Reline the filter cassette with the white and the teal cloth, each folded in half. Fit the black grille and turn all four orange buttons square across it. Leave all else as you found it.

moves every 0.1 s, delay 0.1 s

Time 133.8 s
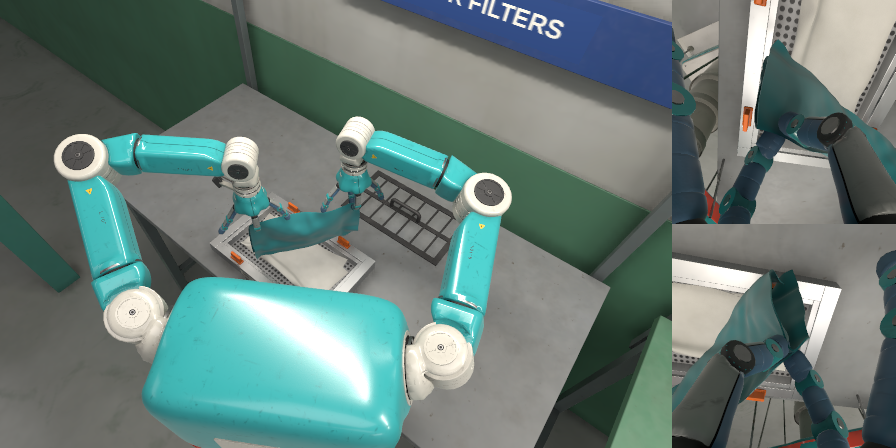C554 R512707419500600500528500404000t500496624i576500622m500509623r424500622e575665384 L454707401500600500472500596000t500505622i584500618m500492622r425500622e382650394

hold
hold
hold
hold
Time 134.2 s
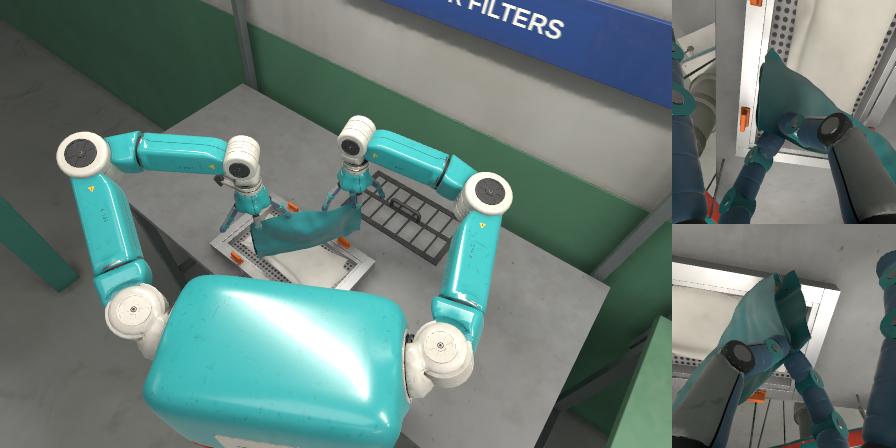C554 R514707419500600500527500404000t500496624i576500622m500509623r424500622e576665383 L456707402500600500473500596000t500505622i584500618m500492622r425500622e383650397

hold
hold
hold
hold
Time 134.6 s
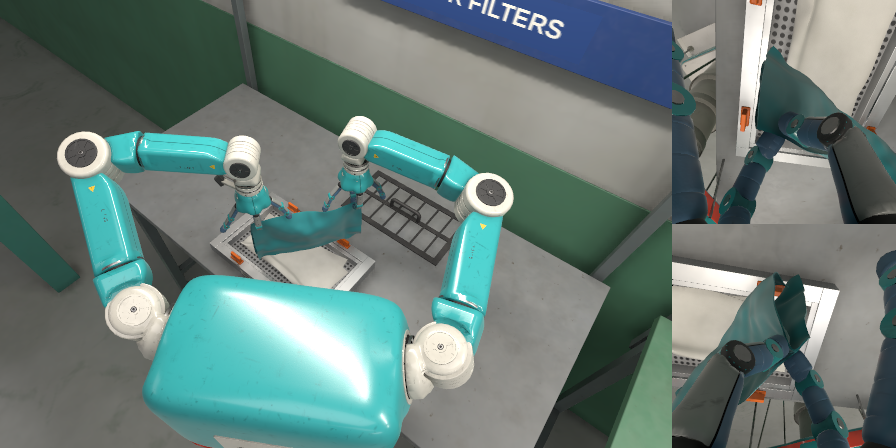C554 R514707419500600500527500404000t500496624i576500622m500509623r424500622e576665383 L456707402500600500473500596000t500505622i584500618m500492622r425500622e383650396

hold
hold
B500500500
hold
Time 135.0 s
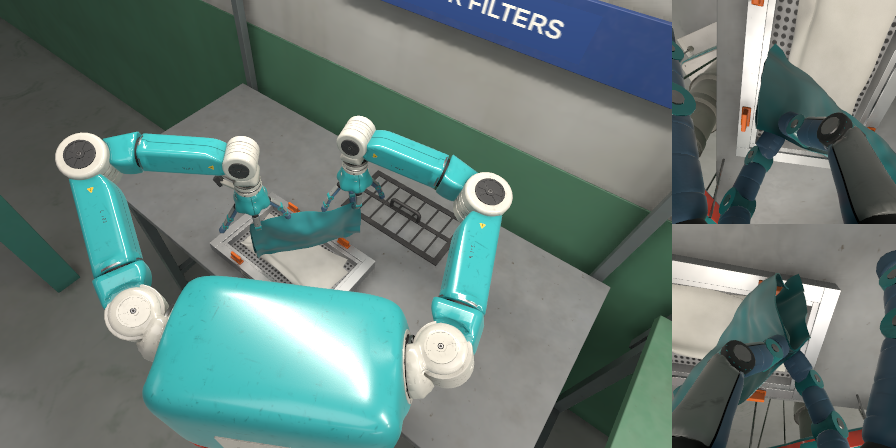C554 R513707419500600500527500404000t500496624i576500622m500509623r424500622e576665383 L455707402500600500472500596000t500505622i584500618m500492622r425500622e383650396

hold
R502498498 L501498498
R503499499500501500500 L503499500500501500500
L501499499
